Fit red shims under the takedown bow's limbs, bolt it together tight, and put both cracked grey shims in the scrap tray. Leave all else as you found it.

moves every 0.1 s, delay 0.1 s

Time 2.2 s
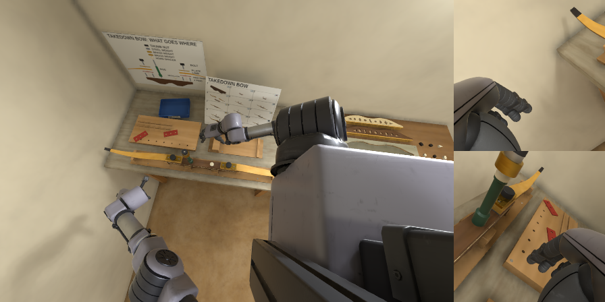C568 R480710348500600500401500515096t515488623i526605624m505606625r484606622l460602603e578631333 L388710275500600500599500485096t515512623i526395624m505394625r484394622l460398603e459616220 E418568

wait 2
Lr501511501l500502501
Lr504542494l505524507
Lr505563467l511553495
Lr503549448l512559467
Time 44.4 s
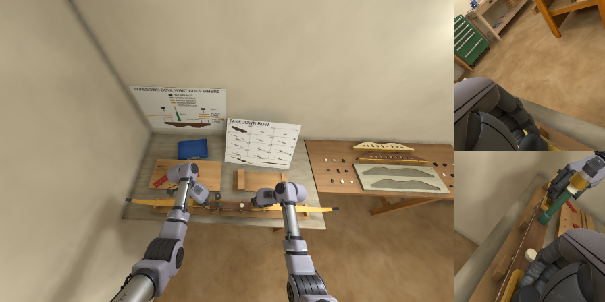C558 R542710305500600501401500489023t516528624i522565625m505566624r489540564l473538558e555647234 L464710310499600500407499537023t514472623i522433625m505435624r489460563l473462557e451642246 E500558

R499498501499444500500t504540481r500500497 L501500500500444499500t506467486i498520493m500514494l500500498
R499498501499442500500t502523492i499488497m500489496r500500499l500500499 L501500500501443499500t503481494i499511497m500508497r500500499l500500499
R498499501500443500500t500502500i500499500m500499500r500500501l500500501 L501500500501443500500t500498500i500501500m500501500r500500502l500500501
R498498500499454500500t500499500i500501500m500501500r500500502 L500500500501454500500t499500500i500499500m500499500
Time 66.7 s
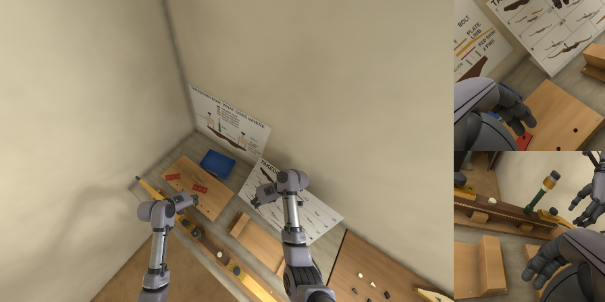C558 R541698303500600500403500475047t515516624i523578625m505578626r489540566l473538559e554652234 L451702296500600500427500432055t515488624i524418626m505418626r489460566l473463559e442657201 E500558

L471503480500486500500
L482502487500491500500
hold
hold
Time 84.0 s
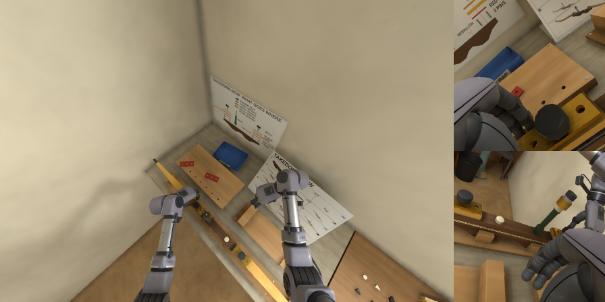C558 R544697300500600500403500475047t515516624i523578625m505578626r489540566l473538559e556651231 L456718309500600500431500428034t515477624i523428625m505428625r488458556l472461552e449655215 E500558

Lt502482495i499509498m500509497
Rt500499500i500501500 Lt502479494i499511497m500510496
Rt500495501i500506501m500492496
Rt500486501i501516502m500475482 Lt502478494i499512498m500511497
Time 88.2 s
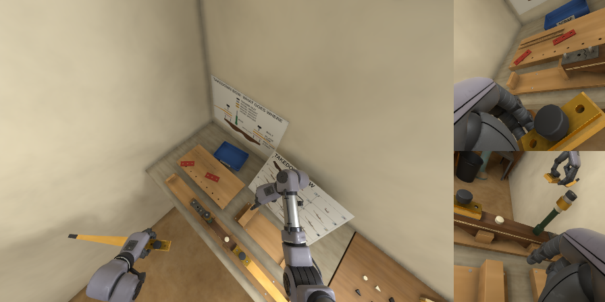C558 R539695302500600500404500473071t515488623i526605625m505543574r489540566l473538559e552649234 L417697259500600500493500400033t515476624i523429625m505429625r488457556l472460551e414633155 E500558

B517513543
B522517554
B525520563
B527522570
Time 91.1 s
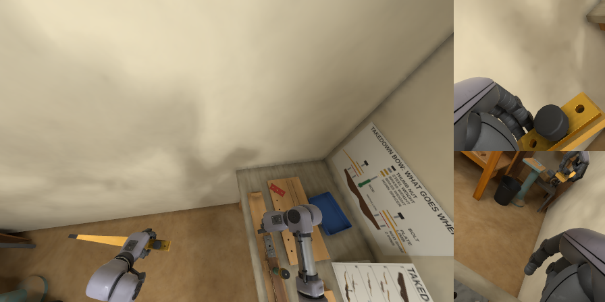C558 R548704269500600500400500496036t515511615i524582618m505543574r489540566l473538559e565654191 L419698258500600500491500400033t515476624i523429625m505429625r488457556l472460551e415634155 E500558

R505508471500505501500t500503496i500496494
Rt501503500i500497500
R500500501t501511498i499489497m500500498r500500498l500500498
Rt500499500i500501500m500500501r500500501l500500501
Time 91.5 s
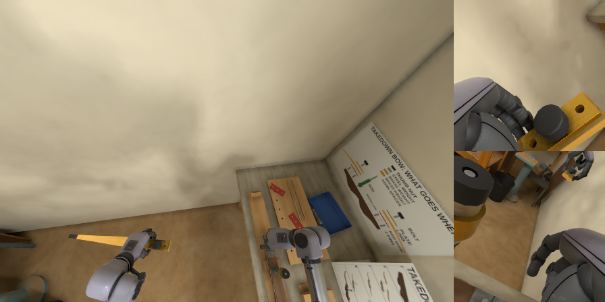C558 R550707259500600500400500502028t516517609i524577612m505543574r489540566l473538559e568652182 L419698259500600500491500400033t515476624i523429625m505429625r488457556l472460551e415634155 E500558

R500502499t500506498i500494496m500500499r500500499l500500499
R500512501t499496499i500504499m500500501r500500501l500500501
R500523502t500497500
R500527501
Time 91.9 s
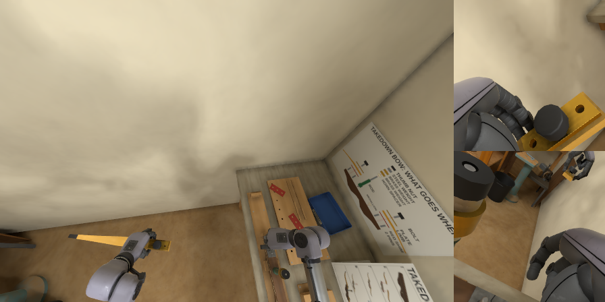C558 R550711258500600500400500502023t515520608i523574609m505543574r489540565l473538559e567652183 L419698258500600500491500400033t515476624i523429625m505429625r488457556l472460551e415634155 E500558

R500525501500500499500
R500521501t500499500
R499518501
R500512500
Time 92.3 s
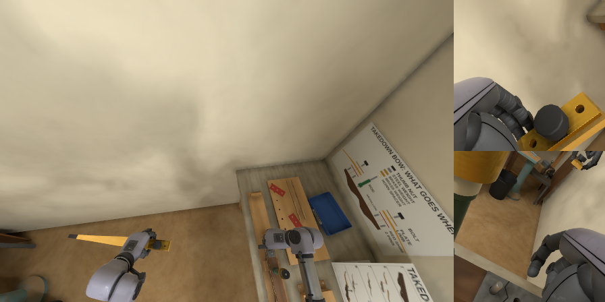C558 R550721259500600499400500502028t516517609i524576609m505543574r489540566l473538559e565653186 L419698258500600500491500400033t515476624i523429625m505429625r488457556l472460551e415634155 E500558

R500507500
R500504500
hold
hold
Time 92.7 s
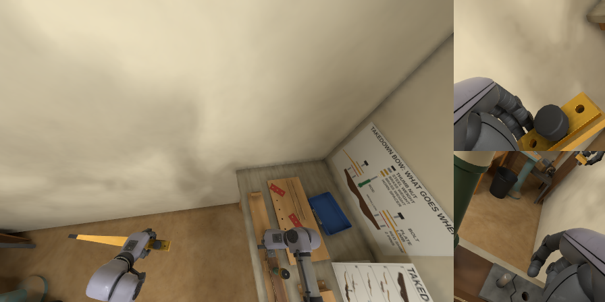C558 R550724259500600500400500502028t516516609i524576609m505543574r489540566l473538559e565653186 L419698258500600500491500400033t515476624i523429625m505429625r488457556l472460551e415634155 E500558

Rt500504500i500499500
Rt500507500i500495500
hold
Ri500495500
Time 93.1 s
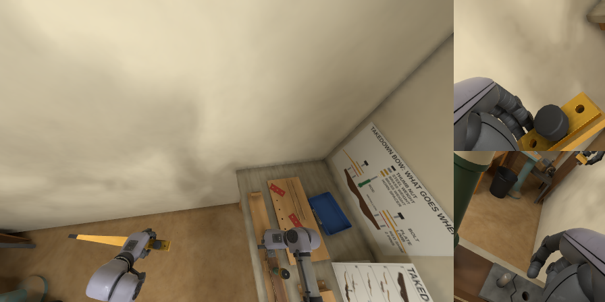C558 R550724259500600500400500502021t516522609i523572609m505543574r489540566l473538560e564653186 L419698258500600500491500400033t515476624i523429625m505429625r488457556l472460551e415634155 E500558

Ri500495500
Rt500497499i500495500
Rt500499499i500499499 Lt501478494
Rt500503499i500498499m500500497r500500498l500500498
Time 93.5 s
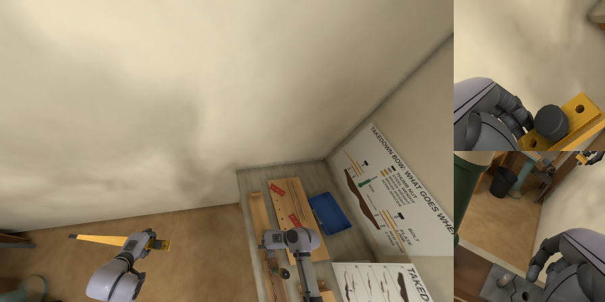C558 R550724259500600500400500502020t515520608i523569610m505543574r489540566l473538559e564653186 L419698258500600500491500400033t515476624i523429625m505429625r488457556l472460551e415634155 E500558

Rr500500497
Rt500504500i499496499m500500497r500500497l500500497
Rm500500497r500500497
Rm500500497r500500497l500500498
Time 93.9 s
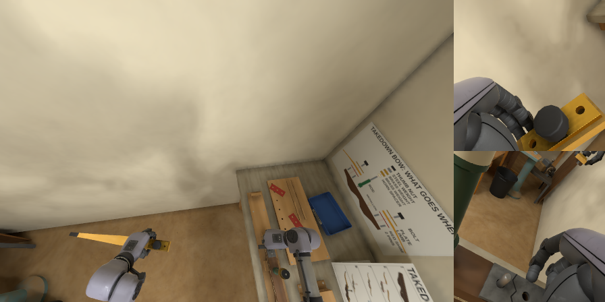C558 R550724259500600500400500502019t515522608i523569609m505543570r489540562l473538556e564653186 L419698258500600500491500400032t514476624i523429625m505429625r488457556l472460551e415634155 E500558

Rt501504499i500495499m500500497r500500497l500500498
R500500500m500500497r500500497l500500498
R500497500m500500497r500501498l500501498
R500494500
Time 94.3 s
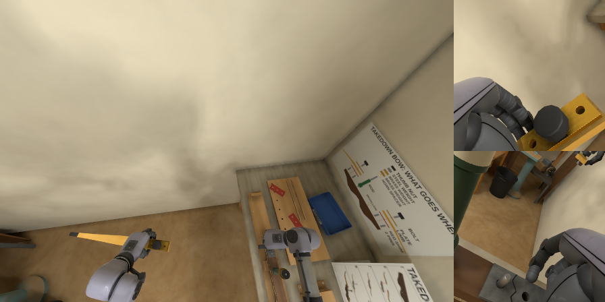C558 R550723259500600500400500502018t516523608i523568610m505543566r488541559l473538554e565653186 L419698258500600500491500400032t514476624i523429625m505429625r488457556l472460551e415634155 E500558

R500489500t500505499m500501498r500501499l500501499
R500487500i500496498r500501499l500501499
R500490501l500501499
Ri500495498
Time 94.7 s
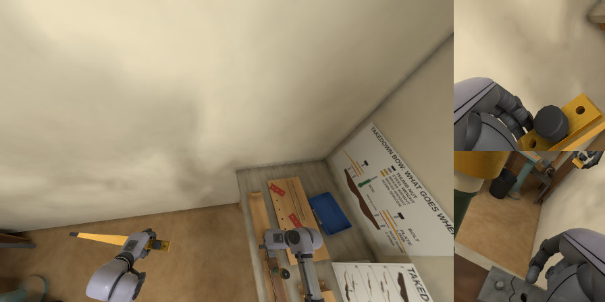C558 R550719259501600500400501502018t515523609i523568610m505544564r488542557l472539553e565653185 L419698258500600500491500400032t514476624i523429625m505429625r488457556l472460551e415634155 E500558

hold
Lt503479494i499510498
hold
R500497500
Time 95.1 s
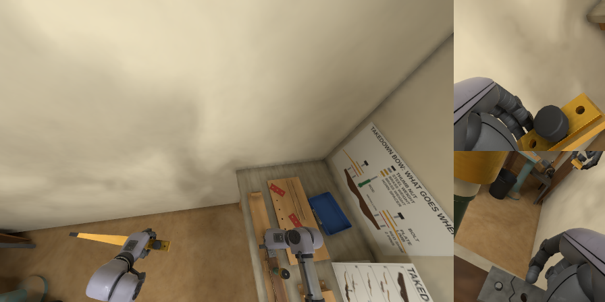C558 R550719259500600500400500502018t515523609i523568610m505544564r488542557l472539552e565653185 L419698258500600500491500400033t514476624i523429625m505429625r488457556l472460551e415634155 E500558

R500490500
R503484499
R508481498500498500500
R520482497500496500500
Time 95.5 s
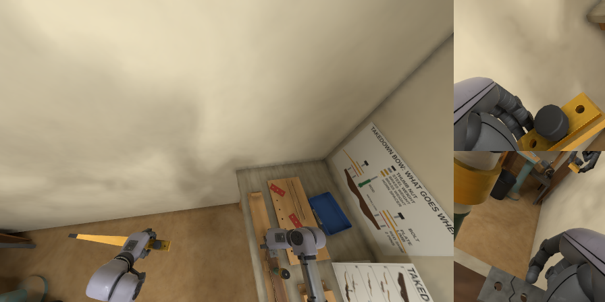C558 R552713259501600500400501501018t515523609i523568610m505544564r488542557l472539552e568652183 L419698258500600500491500400033t514476624i523429625m505429625r488457556l472460551e415634155 E500558

R536487496500493500500
R547495497500491500500
R549505502500492501500
R547514508500493501500
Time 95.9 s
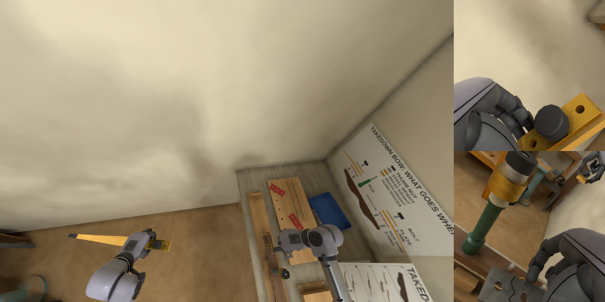C558 R569710258500600500401500490018t515523609i523568610m505544564r488542557l472539552e590646185 L419698258500600500491500400033t514476624i523429625m505429625r488457556l472460551e415634155 E500558

R543522511500491500500
R540528514500488500500
R538532515500484500500
R529526512500486499500
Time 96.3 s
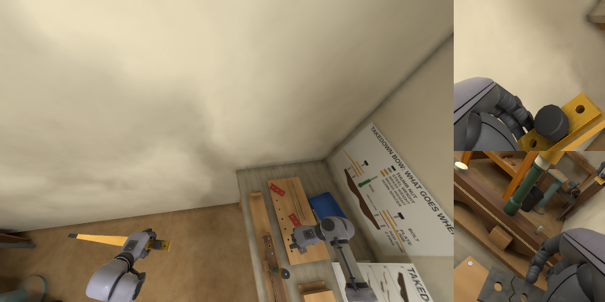C558 R587722263500600500404500473018t515523609i523568610m505544564r488542557l472539552e594646200 L419698258500600500491500400033t514476624i523429625m505429625r488457556l472460551e415634155 E500558

R513514506500492499500
hold
hold
hold
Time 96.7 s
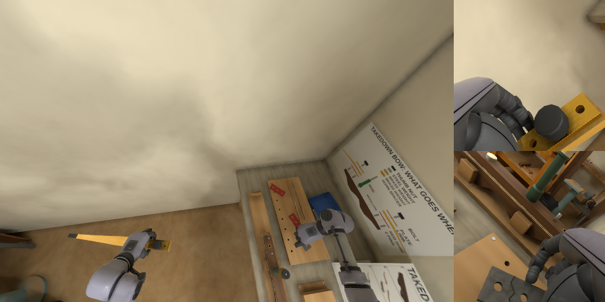C558 R591725265500600500406500466018t515523609i523568610m505544564r488542557l472539552e593647205 L419698258500600500491500400033t514476624i523429625m505429625r488457556l472460551e415634155 E500558

R500512500
R500522500
R499523500
R500517501
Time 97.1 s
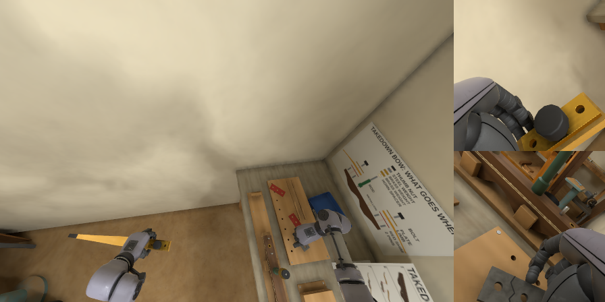C558 R590732265500600500406500466018t515523609i523568610m505544564r488542557l472539552e590648209 L419698258500600500491500400033t514476624i523429625m505429625r488457556l472460551e415634155 E500558

R500513500
R499508500t501504499i500497499
R500504500t500501500i500499500
R500502500t500499500i500501500
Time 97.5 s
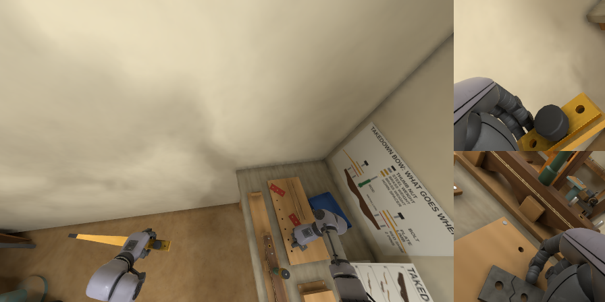C558 R590736265500600500406500466018t515523609i523568610m505544564r488542557l472539552e588648212 L419698258500600500491500400033t514476624i523429625m505429625r488457556l472460551e415634155 E500558

hold
Rt500498500i500501500
Rt500498500i500502500
Rt500496500i500504500
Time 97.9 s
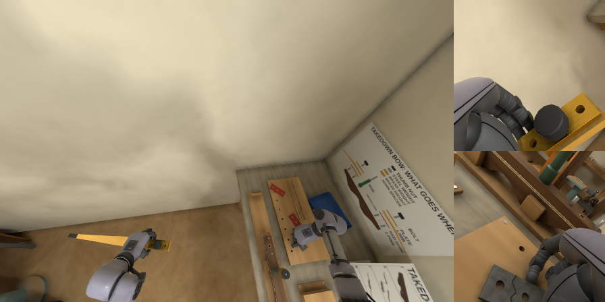C558 R590736265500600500406500466020t515521608i523569609m505544564r488542557l472539552e588648212 L419698258500600500491500400033t514476624i523429625m505429625r488457556l472460551e415634155 E500558

Rt500494500i500506500m500499503r500499502l500499502
Rm500499506r500499505l500499504
Rt500498500i500503500m500499507r500499506l500499505
R500498500t501501500i500502500m500500506r500499505l500499504
